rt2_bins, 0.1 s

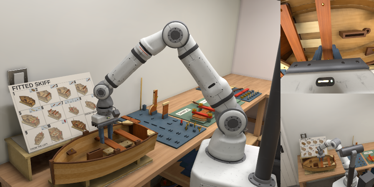R 559 118 131, -6 0 -100, 41 91 -2, 33. Camera 46 1097 698, 33 -89 -30, -93 -36 4

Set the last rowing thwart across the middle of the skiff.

0 128 128 128 127 128 128 150
